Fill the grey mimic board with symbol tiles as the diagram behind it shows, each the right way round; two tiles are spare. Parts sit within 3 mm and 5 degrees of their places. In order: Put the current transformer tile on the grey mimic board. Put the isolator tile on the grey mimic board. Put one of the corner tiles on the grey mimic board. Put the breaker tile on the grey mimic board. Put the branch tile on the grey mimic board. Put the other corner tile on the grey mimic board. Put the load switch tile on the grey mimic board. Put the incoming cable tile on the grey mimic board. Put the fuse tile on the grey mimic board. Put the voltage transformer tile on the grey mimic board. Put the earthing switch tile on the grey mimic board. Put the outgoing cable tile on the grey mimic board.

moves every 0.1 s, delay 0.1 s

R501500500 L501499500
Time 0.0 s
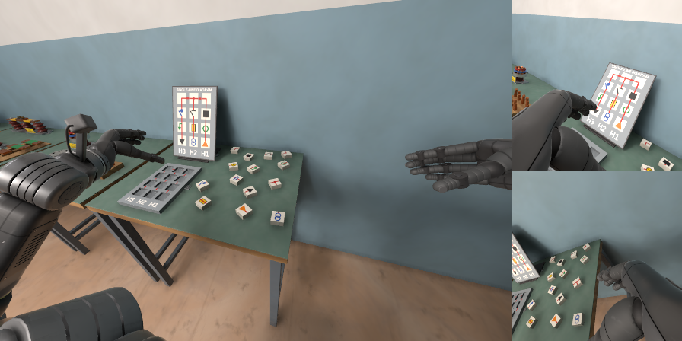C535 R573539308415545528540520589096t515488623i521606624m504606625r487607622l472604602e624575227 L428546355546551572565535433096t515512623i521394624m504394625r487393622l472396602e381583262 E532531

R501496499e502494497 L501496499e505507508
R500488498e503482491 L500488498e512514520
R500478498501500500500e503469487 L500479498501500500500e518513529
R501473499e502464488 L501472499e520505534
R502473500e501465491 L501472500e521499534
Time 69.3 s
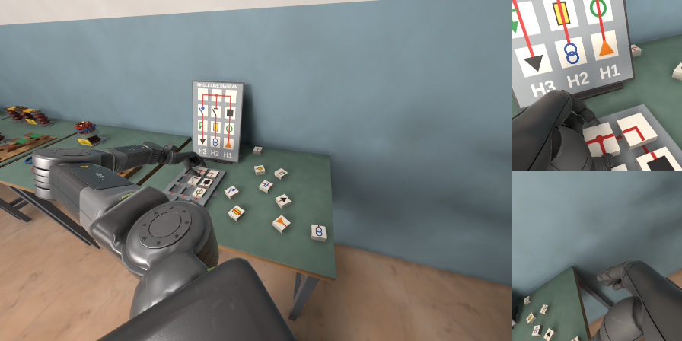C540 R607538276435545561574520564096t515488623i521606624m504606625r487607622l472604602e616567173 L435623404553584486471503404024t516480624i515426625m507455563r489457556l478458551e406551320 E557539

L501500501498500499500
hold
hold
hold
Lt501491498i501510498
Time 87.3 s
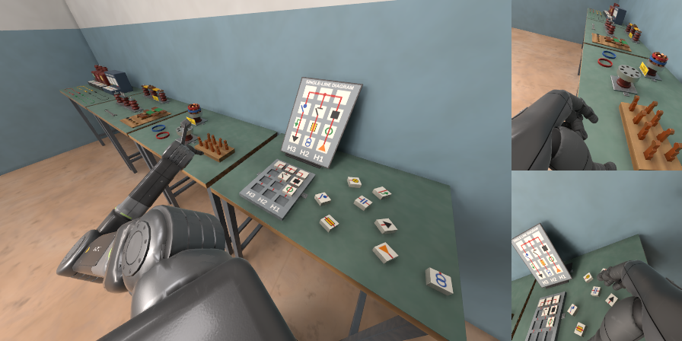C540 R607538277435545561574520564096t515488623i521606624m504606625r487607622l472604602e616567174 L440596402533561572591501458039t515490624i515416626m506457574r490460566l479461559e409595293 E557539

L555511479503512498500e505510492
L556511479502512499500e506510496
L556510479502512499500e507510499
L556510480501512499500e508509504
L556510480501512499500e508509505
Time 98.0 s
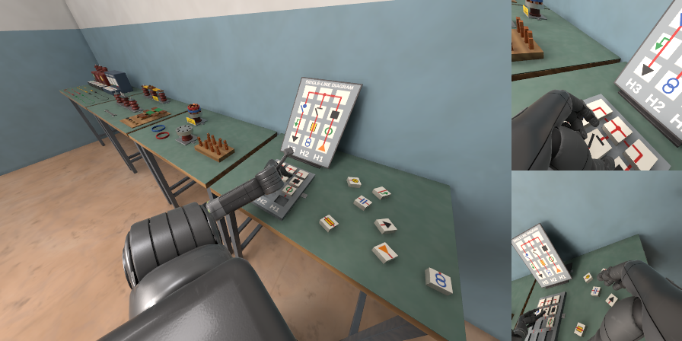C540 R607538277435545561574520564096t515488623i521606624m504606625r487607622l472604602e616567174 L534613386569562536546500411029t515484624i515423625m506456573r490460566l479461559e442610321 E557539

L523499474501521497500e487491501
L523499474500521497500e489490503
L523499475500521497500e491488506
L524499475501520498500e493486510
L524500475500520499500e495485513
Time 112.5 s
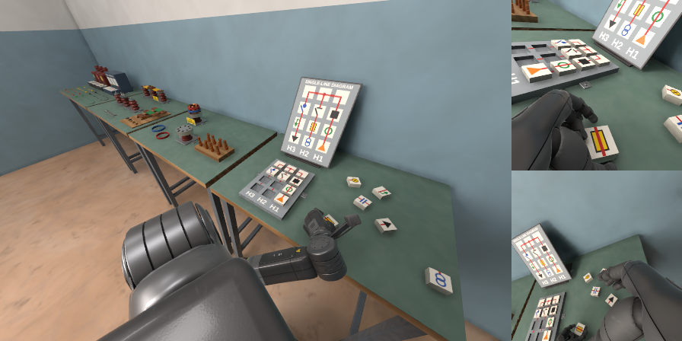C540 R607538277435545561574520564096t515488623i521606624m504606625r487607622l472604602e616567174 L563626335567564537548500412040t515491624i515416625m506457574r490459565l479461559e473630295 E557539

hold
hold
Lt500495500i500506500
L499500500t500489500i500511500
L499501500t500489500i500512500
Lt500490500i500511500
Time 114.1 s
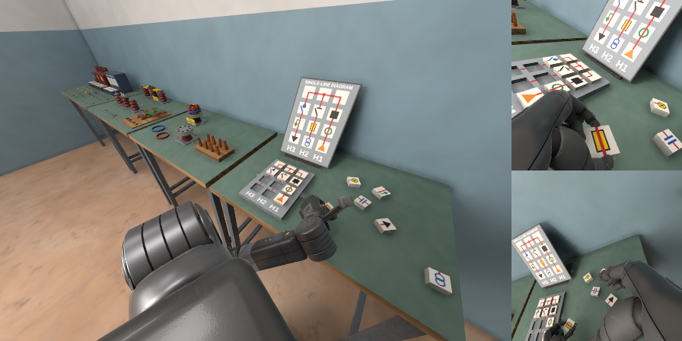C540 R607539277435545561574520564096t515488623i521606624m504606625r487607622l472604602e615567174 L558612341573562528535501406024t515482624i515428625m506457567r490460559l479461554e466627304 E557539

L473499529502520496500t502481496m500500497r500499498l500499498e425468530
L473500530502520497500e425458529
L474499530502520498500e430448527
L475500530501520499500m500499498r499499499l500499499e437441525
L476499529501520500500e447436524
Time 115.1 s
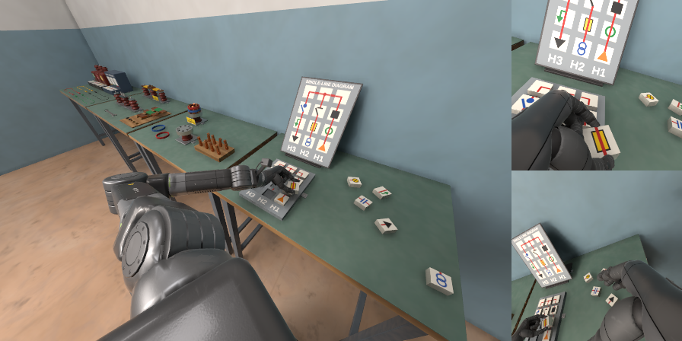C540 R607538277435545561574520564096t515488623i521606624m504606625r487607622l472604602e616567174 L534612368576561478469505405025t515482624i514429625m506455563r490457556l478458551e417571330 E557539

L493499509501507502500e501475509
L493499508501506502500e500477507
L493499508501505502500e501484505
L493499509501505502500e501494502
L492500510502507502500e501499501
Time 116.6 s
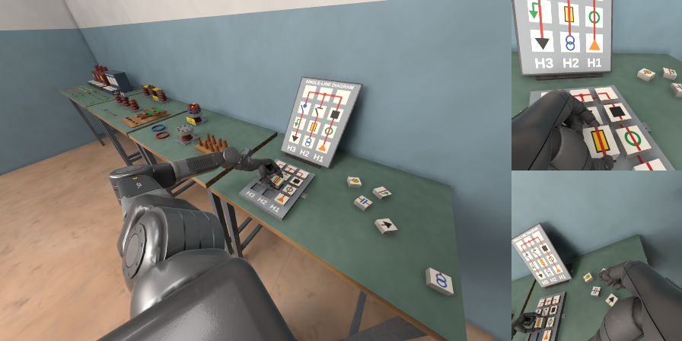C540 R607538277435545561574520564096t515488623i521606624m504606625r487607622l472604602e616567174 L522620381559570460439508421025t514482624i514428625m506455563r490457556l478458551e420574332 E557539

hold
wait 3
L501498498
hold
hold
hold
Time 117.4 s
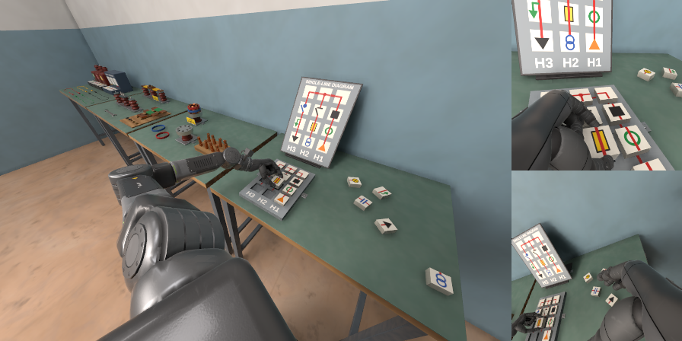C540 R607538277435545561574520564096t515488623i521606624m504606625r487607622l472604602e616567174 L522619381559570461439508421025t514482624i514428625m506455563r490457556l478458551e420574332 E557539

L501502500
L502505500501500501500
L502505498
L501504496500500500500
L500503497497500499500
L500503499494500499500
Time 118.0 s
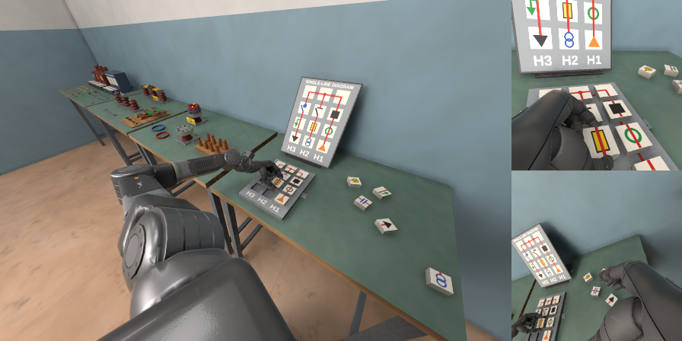C540 R607538277435545561574520564096t515488623i521606624m504606625r487607622l472604602e616567174 L523622381559571461439508421025t514481624i514428625m506455563r490457556l478458551e420574333 E557539

L500505501492500499500
L500505502492500499500
L500503501495500499500
hold
hold
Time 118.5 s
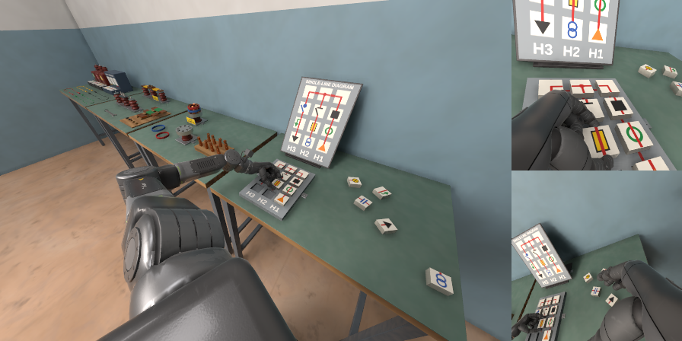C540 R607538277435545561574520564096t515488623i521606624m504606625r487607622l472604602e616567174 L523624382560565454439500421025t514481624i514428625m506455563r490457556l478458551e423576334 E557539

L500498499t501486498i502515497
L500498498t500495499i501505499
L500497498t500501500i500499500
L500496499t500501500i500499500
L500493499t500502500i500499500
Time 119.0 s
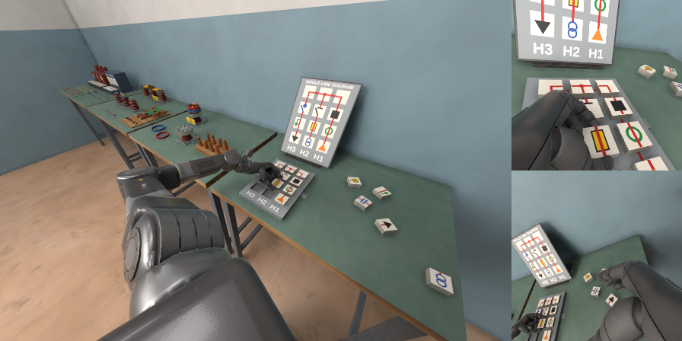C540 R607538277435545561574520564096t515488623i521606624m504606625r487607622l472604602e616567174 L522623381560565454439500421027t514482624i514426625m506455563r490457556l478458551e422576333 E557539

L500490499t500502500i500498500
L500484499t500502500
L501479499i500498500m500501502r500501501l500501501e497488502
L501478499t501499500m500501505r500503503
L501481499i501499500m500502507r500502506l501502505
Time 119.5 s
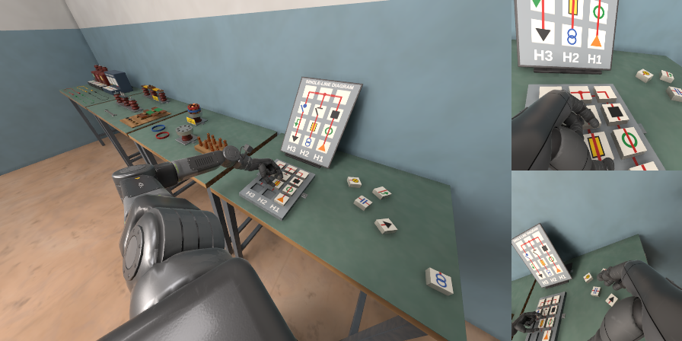C540 R607538277435545561574520564096t515488623i521606624m504606625r487607622l472604602e616567174 L523616381560565454439500421030t514485624i514424625m506456564r490458557l478459551e421572334 E557539

L500488499m500501507r500501504l501501503
L500493499m500500506r500500503l501501506
Lr500500502
Lr500500502l500501504
Lm500500501r500500502l500500502
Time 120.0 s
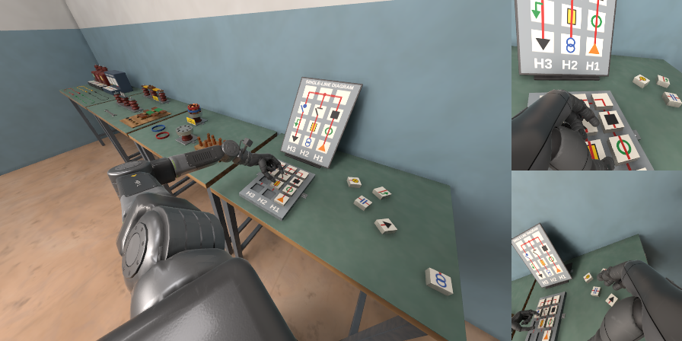C540 R607538277435545561574520564096t515488623i521606624m504606625r487607622l472604602e616567174 L522612381560565454439500421029t515484624i515423625m506456573r490460563l479461558e420572333 E557539

Lr500500502
Lr500500502
Lr500500502e501505499
Le502517495
Le505528492
Le507534490
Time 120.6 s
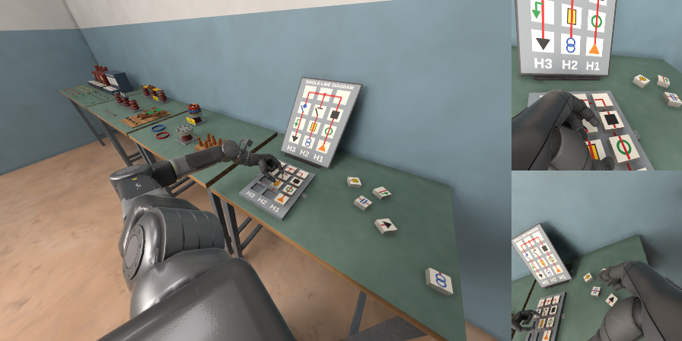C540 R607538277435545561574520564096t515488623i521606624m504606625r487607622l472604602e616567174 L522612381560565454439500421029t515484624i515423625m506457574r490460566l479461560e421577332 E557539

Le510535490
Le514537489
Le518537489
Le521537489
Le524536490
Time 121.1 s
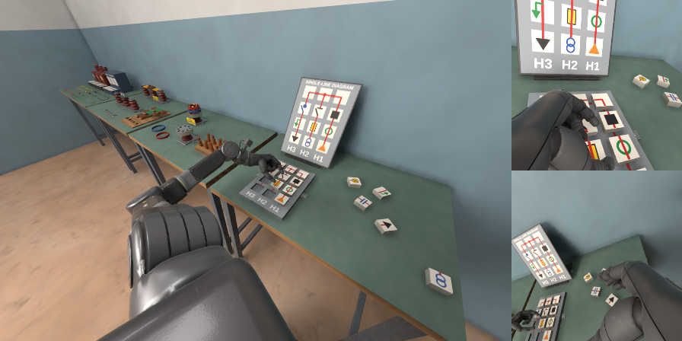C540 R607538277435545561574520564096t515488623i521606624m504606625r487607622l472604602e616567174 L522612381561565454439500421029t515484624i515423625m506457574r490460566l479461560e428596326 E557539

Le528535490
Le528529492
hold
hold
hold
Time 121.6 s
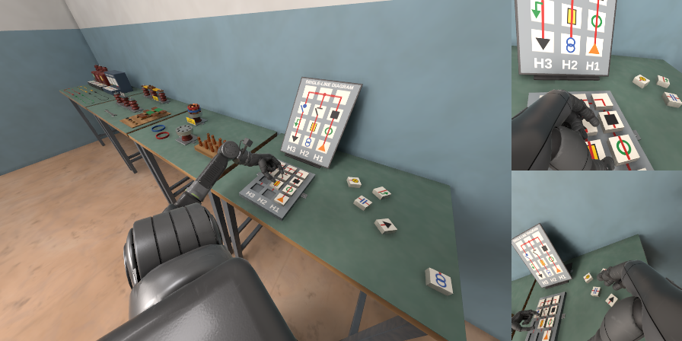C540 R607538277435545561574520564096t515488623i521606624m504606625r487607622l472604602e616567174 L522612381560565454439500421029t515484624i515423625m506457574r490460566l479461560e438607323 E557539

L505499495t501502500i500498500
L510499490499500499500t501507500i500493500
L520499480t500507500
L529499472498499498500
L537499464498499497500e510515488
L541499460498499497500e513516488
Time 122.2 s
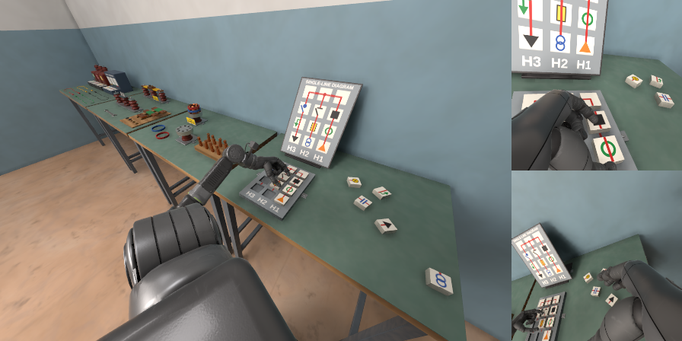C540 R607538277435545561574520564096t515488623i521606624m504606625r487607622l472604602e616567174 L531613373562563453439500420039t515490624i515416625m506457574r490460566l479461560e440611319 E557539

L544499457498499497500e515516489
L544499457e517515490
L543499457499499498500
L543499457499499498500
L543499458
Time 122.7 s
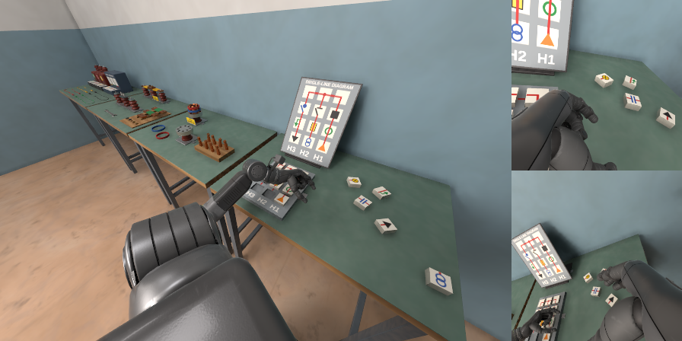C540 R607538277435545561574520564096t515488623i521606624m504606625r487607622l472604602e616567174 L553613352565559452441500419039t515491624i515416625m506457574r490460566l479461560e449618314 E557539

L544499458499500499500
L543499458
L543499457500499500500
L543499457
L544499457501499501500
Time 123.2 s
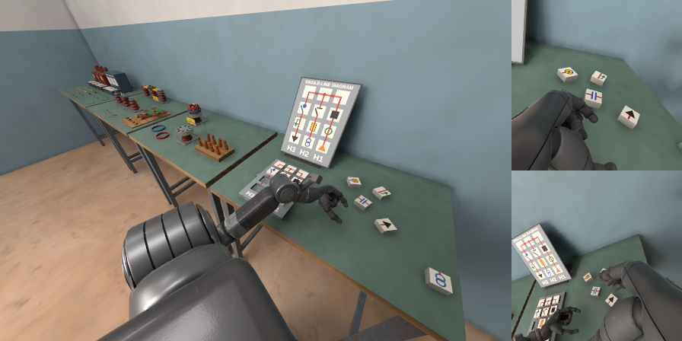C540 R607539277435545561574520564096t515488623i521606624m504606625r487607622l472604602e616567174 L575612331566558452442500419039t515491624i515416625m506457574r490460566l479461560e467626308 E557539

L544499458501499502500
L543499458502499502500e544505483
L543501458502499502500e537499496
L542505458502499503500e533494508
L538508463502499503500e529490515
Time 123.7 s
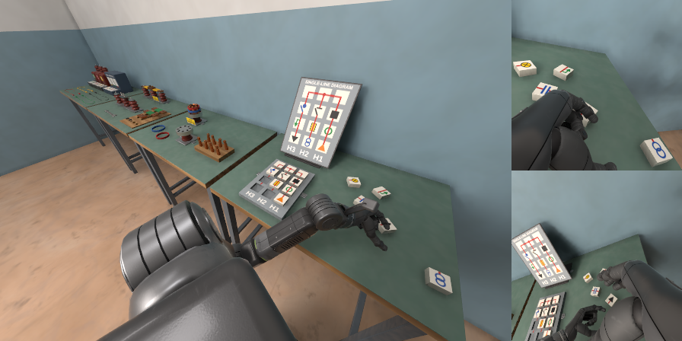C540 R607538277435545561574520564096t515488623i521606624m504606625r487607622l472604602e616567174 L597613310565561455443500418039t515491624i515416625m506457574r490460566l479461560e487627304 E557539

L532511468502499502500e525489516
L523510478e518490514
L514508486501500501500e512495506
L506503494
L501500497
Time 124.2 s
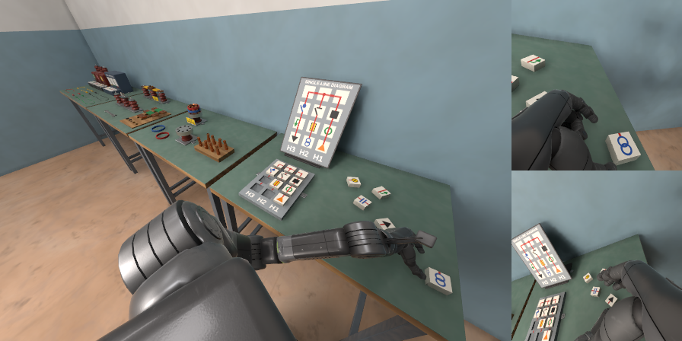C540 R607538277435545561574520564096t515488623i521606624m504606625r487607622l472604602e615567174 L610618297563564457444500417039t515491624i515416625m506457574r490460566l479461560e495624308 E557539

hold
hold
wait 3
L497499501
hold
hold
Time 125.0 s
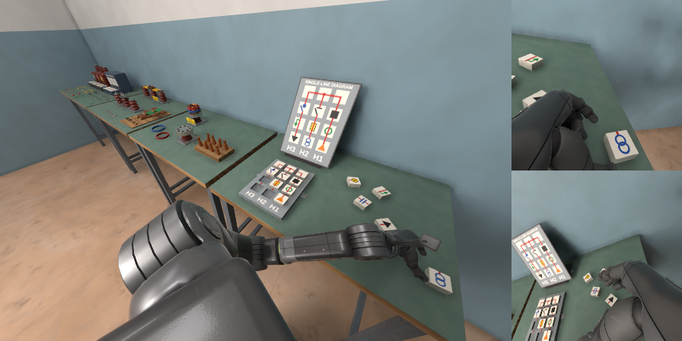C540 R607538277435545561574520564096t515488623i521606624m504606625r487607622l472604602e615567174 L609618297563565457444500417039t515491624i515416625m506457574r490460566l479461560e495624308 E557539

hold
Le500498504
Le500491519
Le500483535
Le501476543
Le502472542
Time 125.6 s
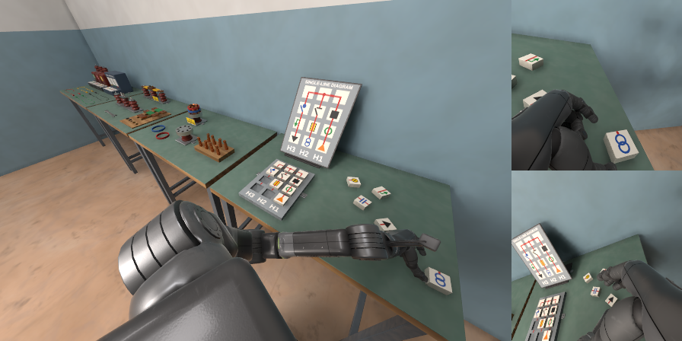C540 R607538277435545561574520564096t515488623i521606624m504606625r487607622l472604602e615567174 L610618297563565457444500417039t515491624i515416625m506457574r490460566l479461560e495618319 E557539

Le504470539
Le506468536
Le507467533
Le508465530
Le510465527
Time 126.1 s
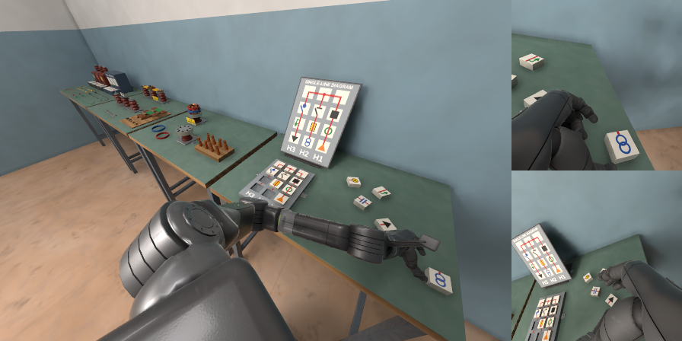C540 R607539277435545561574520564096t515488623i521606624m504606625r487607622l472604602e615567174 L610618297563564457444500417039t515491624i515416625m506457574r490460566l479461560e497606334 E557539

Le511464524
L499499500e511465520
Le508475513
hold
hold
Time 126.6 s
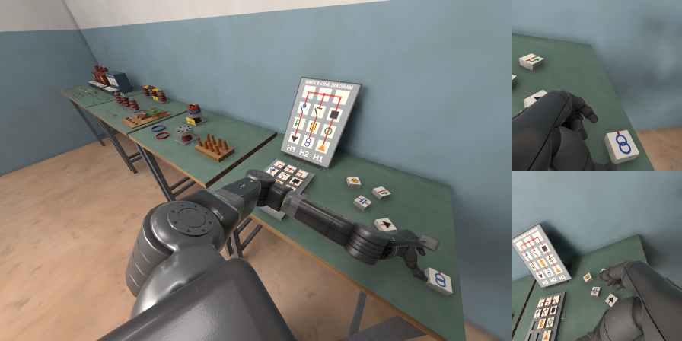C540 R606538277435545561574520564096t515488623i521606624m504606625r487607622l472604602e615567174 L609618297563564457444500417039t515491624i515416625m506457574r490460566l479461560e502589345 E557539

hold
hold
L500499499
L505501496
L511503492
L517507488
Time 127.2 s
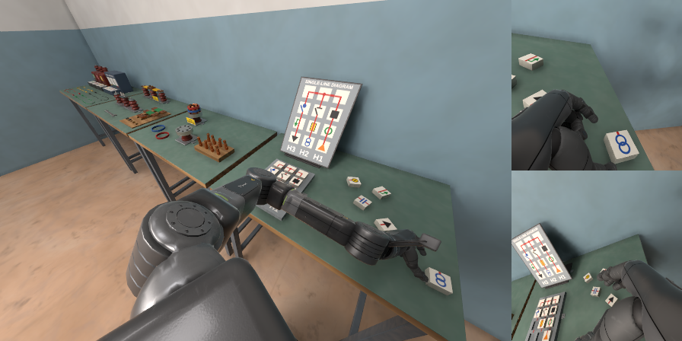C540 R606538277435545561574520564096t515488623i521606624m504606625r487607622l472604602e615567174 L610618297563564457444500417039t515491624i515416625m506457574r490460566l479461560e503589344 E557539

L520509486
L518512487e518506486
L514512490
L507509494
L502505497
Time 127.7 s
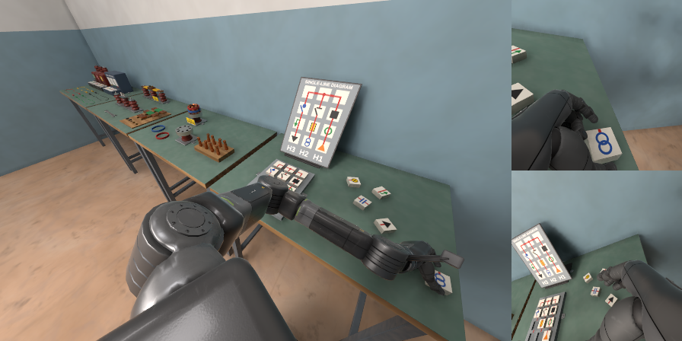C540 R606539277435545561574520564096t515488623i521606624m504606625r487607622l472604602e615567174 L620624291563564457444500417039t515491624i515416625m506457574r490460566l479461560e512594337 E557539

L500502499
hold
hold
hold
Lt500493500i500506500
L499500501t500487500i500511500
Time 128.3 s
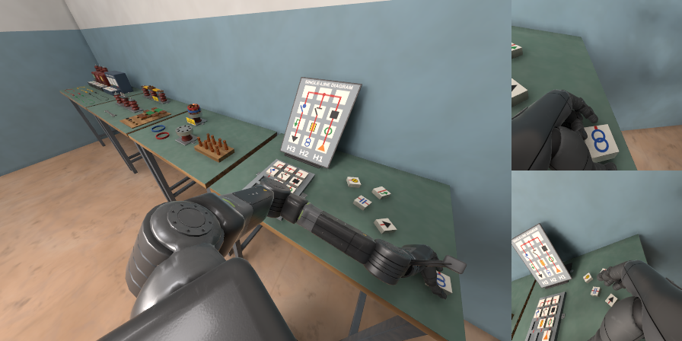C540 R606539277435545561574520564096t515488623i521606624m504606625r487607622l472604602e615567174 L620626290563564457444500417038t515490624i515417625m506457574r490460566l479461560e512594336 E557539

L499500501499500500500t500487500i500512500
Lt500490500i500511500
L499499500t500499500i500503500
L499498500t501493498i501510498m500500498r500499498l500500498
L499492500t502485497i502517496m500500497r500500497l501500497
L498483500t502483496i502517496m500500497r500500497
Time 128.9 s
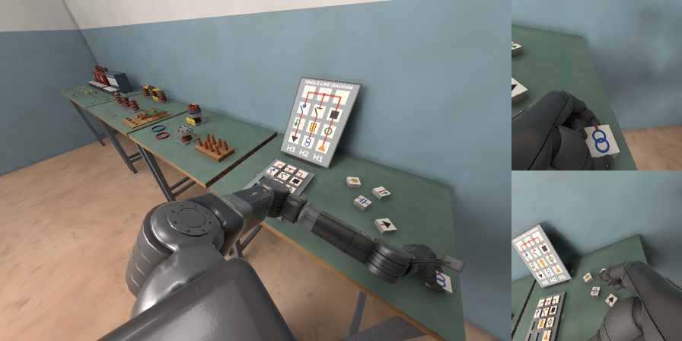C540 R606539277435545561574520564096t515488623i521606624m504606625r487607622l472604602e615567174 L620626290563564456444499417025t515481624i515427626m506457573r490459565l478461559e512594337 E557539

L496474502t501479496i502519496m500500497r500500497l501499497
L492469504500500499500m500500497r500500497e499485511
L484471511500500498500t501480496m500500497r500500497l500500498e488485516
L474478519499500498500m500500497r500500497l500500498e474488521
L463488527499501497500e458492524
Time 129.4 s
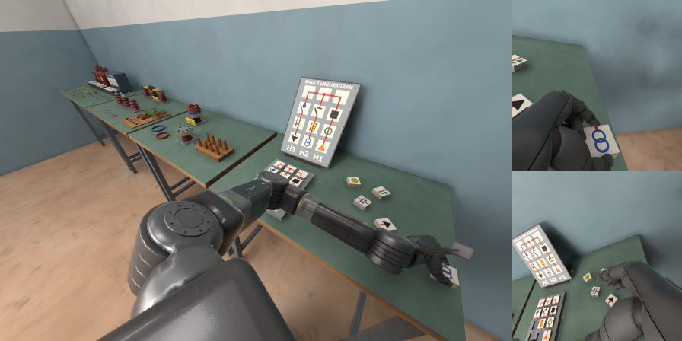C540 R606539277435545561574520564096t515488623i521606624m504606625r487607622l472604602e615567174 L616614293564563457444500417023t515480624i515427626m506457568r490460560l479460555e507588343 E557539

L455496532499501497500i503520495m500500497r500499497l500499498e446492524
L451499535499501497500e438490522
L451499535499501496500e436486518
L451500535499501497500m500499498r499499499l500499499e435482514
L451500534499501498500e436477510
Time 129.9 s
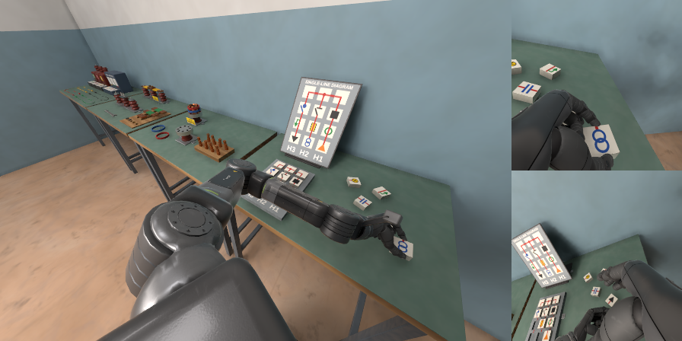C540 R606538277435545561574520564096t515488623i521606624m504606625r487607622l472604602e616567174 L594612309567559455443502418023t515480624i516427626m506456565r490459557l479459552e478582353 E557539

L451499535500501498500e436472506
L452500534500501498500t502481496m500499499r500499499l500500499e440470501
L452499535
L452499534501501500500
L452499534
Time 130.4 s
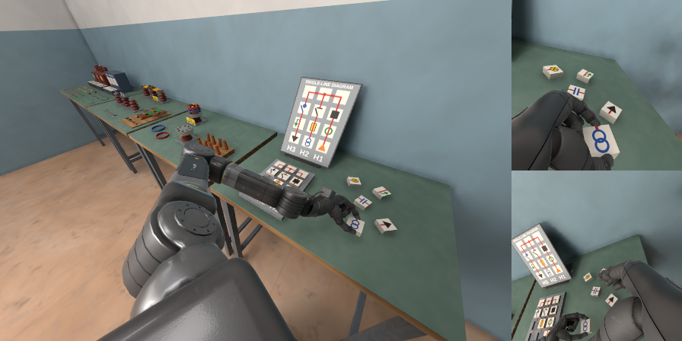C540 R607538277435545561574520564096t515488623i521606624m504606625r487607622l472604602e616567174 L570612327568557454442503419024t515480624i516427626m506455562r490458556l478458551e448566353 E557539

L453499533502501501500
L455499533502501501500
L458498531503501502500
L465500525502501502500
L474499518502501502500
